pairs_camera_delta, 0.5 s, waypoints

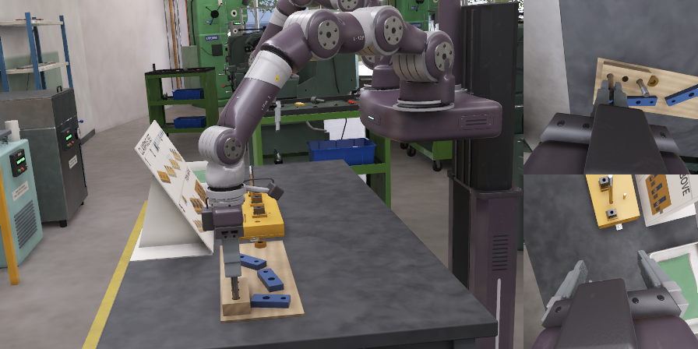R -3 -143 1842, 0 97 -26, -100 0 0, 94. L -52 168 1075, 7 97 24, -7 -23 97, 11. Base. Camera 506, -6 -97 -24

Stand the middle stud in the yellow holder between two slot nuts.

R: position x=+0 y=+0 z=+0 | L: position x=-2 y=-25 z=-7 rotation rx=+0.0 ry=+0.0 rz=+0.1 grip=-4 | base forward=+0 left=+0 turn_left=+0.0
